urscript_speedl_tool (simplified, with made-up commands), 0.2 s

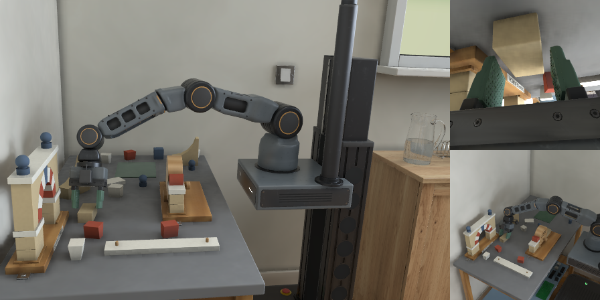R -365 470 1127, 4 92 -38, 100 0 9, 54. Base. Camera 510, 1 25 97, 100 -5 0

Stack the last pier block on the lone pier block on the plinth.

speedl(in_tool([0.015, 0.001, 0.049, -0.02, 0.00, -0.04]), a=5)
rq_move(108)
set_base([0.000, 0.000, 0.00])
